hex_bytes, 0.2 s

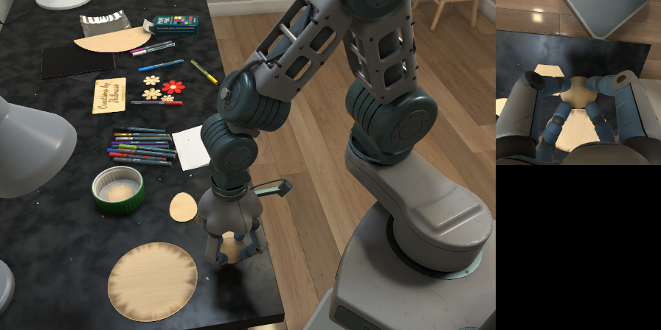R -22 696 474, 0 100 0, -50 0 -87, 38, tips 0 -28 158, 29 0 157, 0 29 158, -29 0 157. Camera 760, 1 71 70, 100 -1 0

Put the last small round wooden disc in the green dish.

7B97FC7B9800800800DAD800800800800800800800800800800800800
